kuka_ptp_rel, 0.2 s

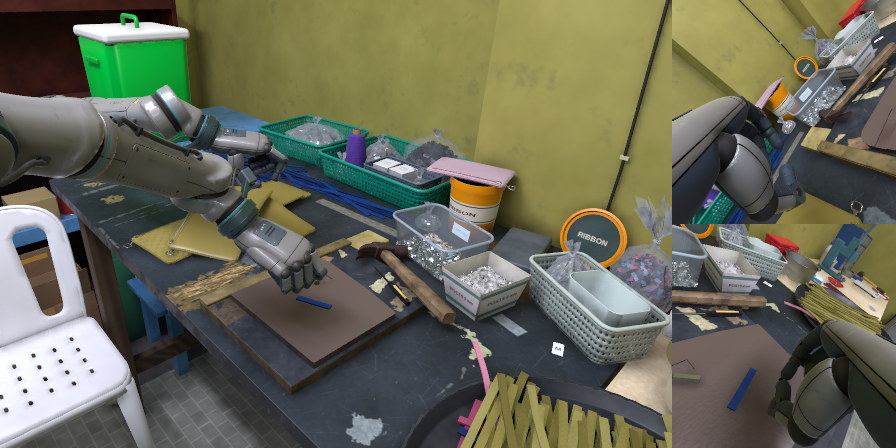R joints 129 -4 52 90 65 75 -75, 580 86 80, 20 14 -97, 86 -51 10, 0, tips 18 38 104, 20 54 103, 7 33 73, -8 29 66, -17 31 59. L joints 126 94 65 131 -110 -70 69, 529 322 155, 36 10 -93, -93 -4 -37, 6, tips 17 -30 104, 18 -65 105, 6 -36 87, -9 -32 79, -18 -32 70. Torso joints 786. Camera 563 -543 511, 10 89 -45, 99 -10 2

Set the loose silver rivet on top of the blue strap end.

R: PTP_REL {A1 -4.18, A2 -1.68, A3 0.35, A4 -6.01, A5 2.25, A6 -0.97, A7 -3.54}
L: PTP_REL {A1 0.06, A2 0.16, A3 0.07, A4 0.21, A5 0.05, A6 -0.15, A7 0.03}
L: GRIP(6.3)
